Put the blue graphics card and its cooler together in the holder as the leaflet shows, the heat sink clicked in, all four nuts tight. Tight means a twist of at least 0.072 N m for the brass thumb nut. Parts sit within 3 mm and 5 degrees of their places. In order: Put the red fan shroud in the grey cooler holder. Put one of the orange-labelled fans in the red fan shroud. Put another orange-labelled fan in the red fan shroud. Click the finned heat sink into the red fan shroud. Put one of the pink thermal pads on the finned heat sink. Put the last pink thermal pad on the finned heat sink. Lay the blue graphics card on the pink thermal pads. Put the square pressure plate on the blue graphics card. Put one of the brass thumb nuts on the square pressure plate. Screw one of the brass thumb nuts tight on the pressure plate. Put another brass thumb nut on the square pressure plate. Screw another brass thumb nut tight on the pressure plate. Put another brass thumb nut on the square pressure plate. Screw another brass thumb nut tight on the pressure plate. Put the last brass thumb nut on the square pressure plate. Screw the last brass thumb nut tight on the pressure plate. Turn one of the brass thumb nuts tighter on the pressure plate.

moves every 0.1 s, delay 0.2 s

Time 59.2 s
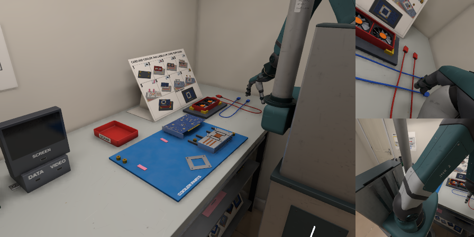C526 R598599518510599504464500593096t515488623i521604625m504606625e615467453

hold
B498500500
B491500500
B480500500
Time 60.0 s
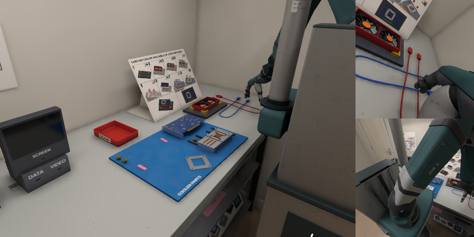C526 R593599511510599503465500594096t515488623i521604625m504606625e611467447

R500499499 B437500500
R500499499 B432500500
B430500500
B428500500
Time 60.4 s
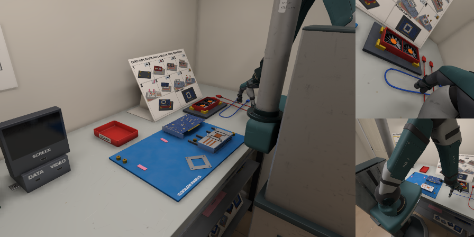C526 R578599492510599503465500594096t515488623i521604625m504606625e597467430

B429500500
B431500500
B435500500
B440500500
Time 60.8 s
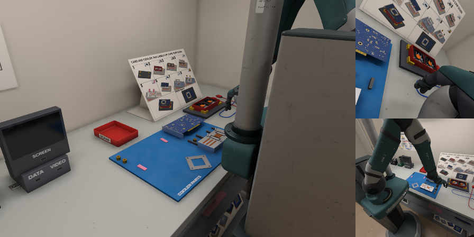C526 R560599468510599503465500594096t515488623i521604625m504606625e579467406

B447500500
B455500500
B465500500
B475500500
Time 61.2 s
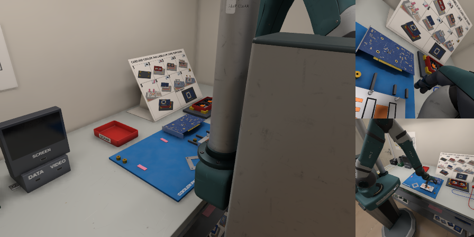C526 R545599449510599503465500594096t515488623i521604625m504606625e564467387

B485500500
hold
hold
hold
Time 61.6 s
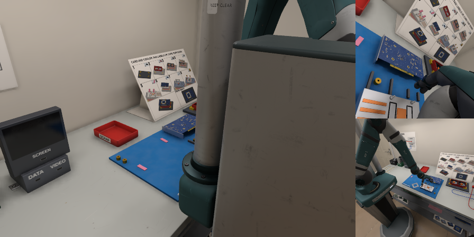C526 R539599442510599503465500594096t515488623i521604625m504606625e557467377

hold
hold
R500511501
R499522503500499500500
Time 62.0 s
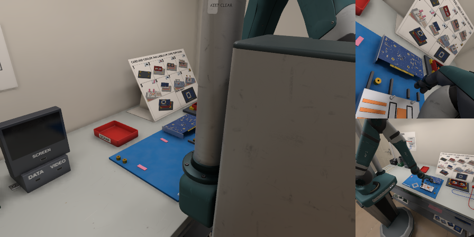C526 R540599442510599503465500594096t515488623i521604625m504606625e557467377

R499526503
R499523502
R500520500501500500500
R500518500
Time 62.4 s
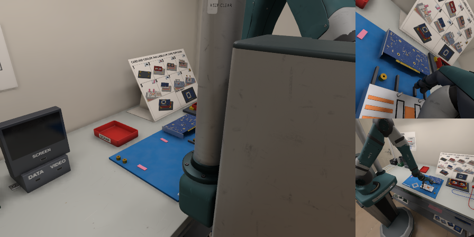C526 R539607443510599503464501593096t515488623i521604625m504606625e555471383

R500511500
R500504500
hold
hold
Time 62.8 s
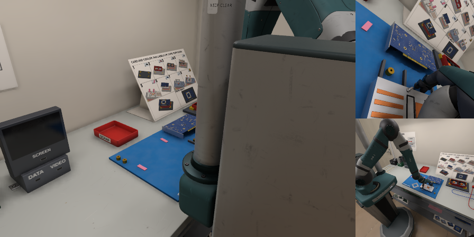C526 R539613443510599504464500593096t515488623i521604625m504606625e554477388

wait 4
Rt500504501i500495501m500495500
Ri500495501
Rt500508501i500497500m500495500
Rt500507501m500495500
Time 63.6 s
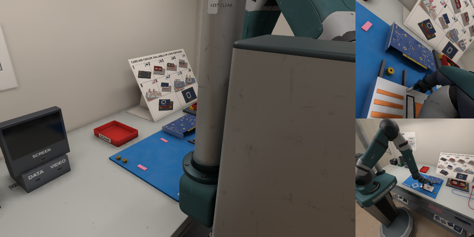C526 R539613443510599504464500593096t515489623i521603625m504605625e554477388

Ri500504498m500495500
Rt500504500i500507498m500499500
Rt500505501i500505499m500498500
Rt500516502i500497501m500494501
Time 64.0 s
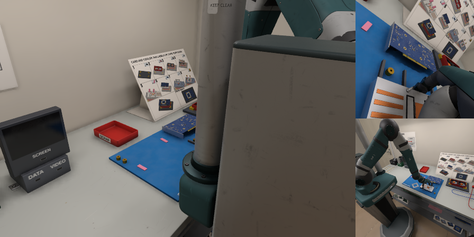C526 R539613443510599504464500593086t515497625i521596627m504600625e554477388

R500499500t501527500i500487502m500490500
Rt502529500i499484502m500488500
R500499501500500500500i500488501m500486500
Rt504526499m500484500
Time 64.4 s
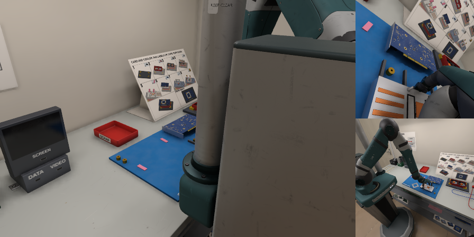C526 R539613443510599504464500593078t514503625i521592628m504600625e554477388

Rm500485500
Ri499491501
R501500502t505526499
R501494502
R501484502
R502474502t507526499
R502468502
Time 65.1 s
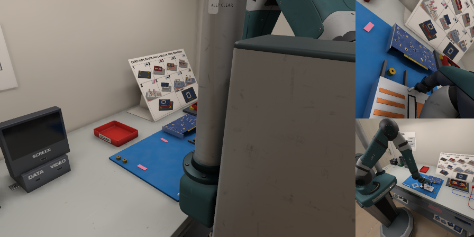C526 R539612443510599504463500593076t513503625i521590628m504599625e554476387

R506468504500502500500
R511471507500504500500t503524498i499489500
R519480511500505500500t499522497i499485499m500490499
R527491516500507500500t498522497i500485499
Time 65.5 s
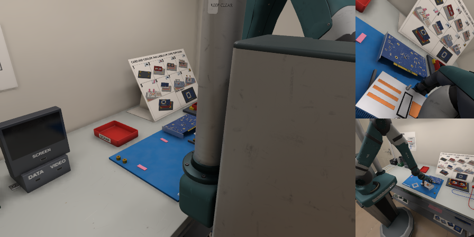C526 R539601443510599504464500593067t519509626i521590628m504592626e556469380

R529499517500507500500
R525502514500506500500t498524496i500485499m500489499
R516501508500504500500
R508500503
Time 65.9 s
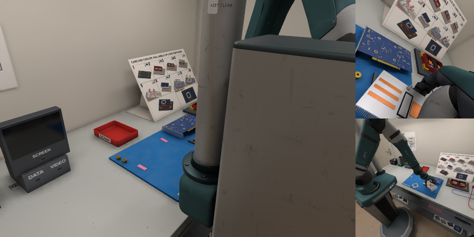C526 R549597449510599503472500596067t518509626i520589627m504592625e561467378

hold
Rt498525497
hold
B500500504
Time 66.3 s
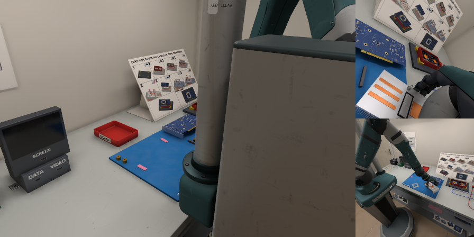C526 R553597451510599502476501597066t518509625i520589627m503592625e563468380

B500500515
R500499500 B500500531
R499499500t498525496i501486500m501489499 B500500546
B500500559
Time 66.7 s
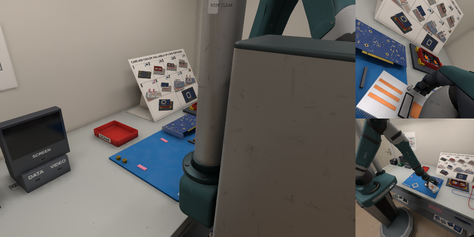C526 R551597451510599502474500597067t516509625i520589627m503592625e562468380

R499499500 B500500568
B500500573
R499499499 B500500574
B500500571
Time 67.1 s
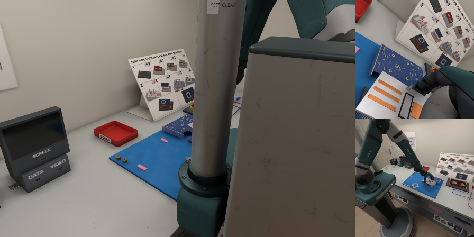C526 R529597448510599504459500591067t515509625i521588627m504592625e551468379

B500500563
R501499500 B500500552
B500500538
R501499500 B500500522
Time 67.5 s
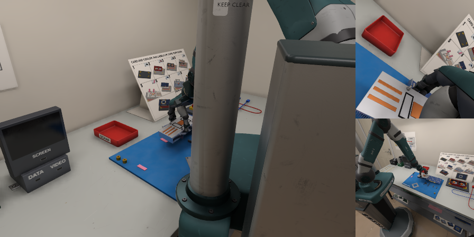C526 R502597439509599506441500581067t515509625i522588627m505592625e538468376

R501499500t501525497i499486500 B497500507
R501499501 B488500500
B474500499
B460500500
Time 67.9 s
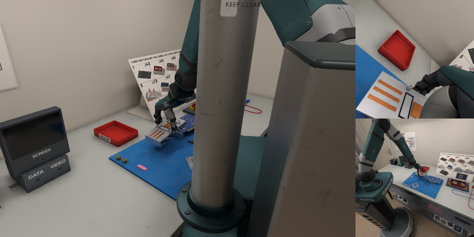C526 R493597434508599506436501576067t515509625i521588627m505592625e533468374

B449500501
B441500501
B437500501
B437500501
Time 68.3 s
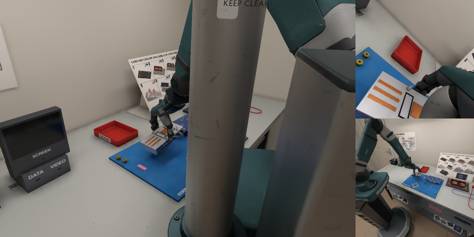C526 R490597420508599506436501576067t515509625i521589627m504592625e530468360

B441500501
B448500501
B460500501
B473500501
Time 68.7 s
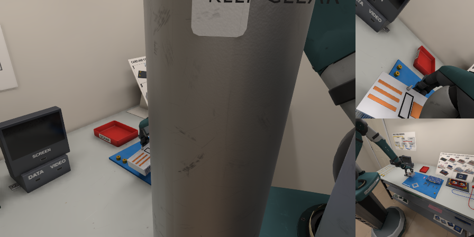C526 R485597394508599507435500576067t515509625i521589627m504592625e525468335

B487500500
B497500493
B501500479
R501499501 B501500462
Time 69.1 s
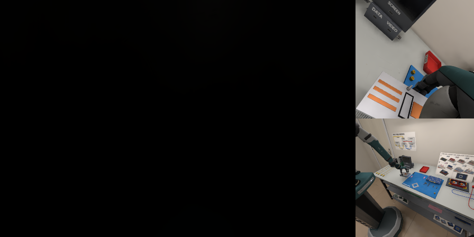C526 R482597382508599507435500576067t515509625i521589627m504592625e522468323

B500500448
B500500437
R501499500t502525497 B500500430
B500500426
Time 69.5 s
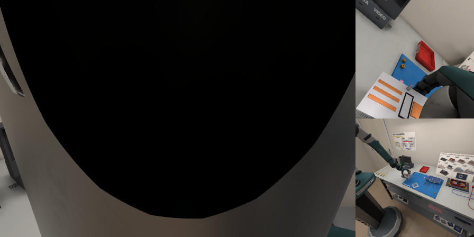C526 R494597388509599506443500582067t515509625i521589627m504592625e528468325

B500500427
B500500432
B500500443
B500500455
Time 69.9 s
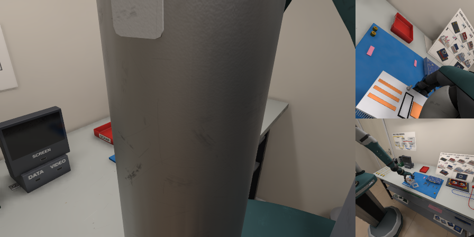C526 R521597397510599504461500592067t516509625i521589627m504592625e542468328

B500500470
R499499499 B500500486
hold
hold
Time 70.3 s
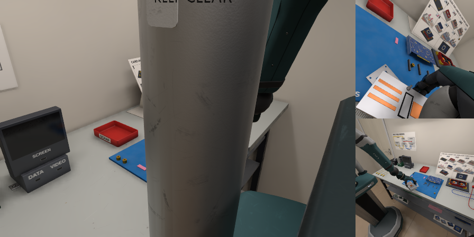C526 R540597399510599502474500597067t516509625i521589627m504592625e551468328

R500499500
hold
hold
R490499494500499501500
